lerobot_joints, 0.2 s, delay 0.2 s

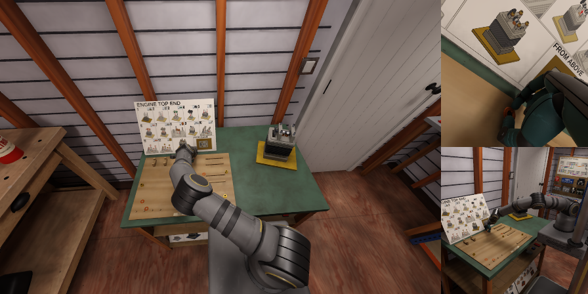R joints -62 74 -46 71 24 26 47, 571 270 8, 0 0 -100, 97 -24 0, 5, tips 14 25 91, 15 50 92, 5 36 56. Torso joints 577. Base. Camera 17 155 745, 65 -4 -76, -6 -100 0
{"j1.pos": -62.4, "j2.pos": 73.9, "j3.pos": -46.3, "j4.pos": 71.1, "j5.pos": 23.9, "j6.pos": 26.2, "j7.pos": 47.1, "grip.pos": 7, "thumb_x.pos": 14.5, "thumb_y.pos": 25.1, "thumb_z.pos": 90.7, "index_x.pos": 15.4, "index_y.pos": 50.0, "index_z.pos": 91.5, "middle_x.pos": 5.2, "middle_y.pos": 36.4, "middle_z.pos": 55.6, "t1.pos": 576.5, "forward.pos": 0.0, "left.pos": 0.0, "turn_left.pos": 0.0}

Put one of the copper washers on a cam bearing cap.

{"j1.pos": -62.7, "j2.pos": 68.7, "j3.pos": -46.5, "j4.pos": 75.7, "j5.pos": 23.0, "j6.pos": 25.9, "j7.pos": 44.3, "grip.pos": 0, "thumb_x.pos": 14.3, "thumb_y.pos": 29.1, "thumb_z.pos": 89.4, "index_x.pos": 15.2, "index_y.pos": 46.6, "index_z.pos": 90.4, "middle_x.pos": 5.2, "middle_y.pos": 37.4, "middle_z.pos": 54.2, "t1.pos": 576.6, "forward.pos": -0.1, "left.pos": 0.2, "turn_left.pos": 0.0}
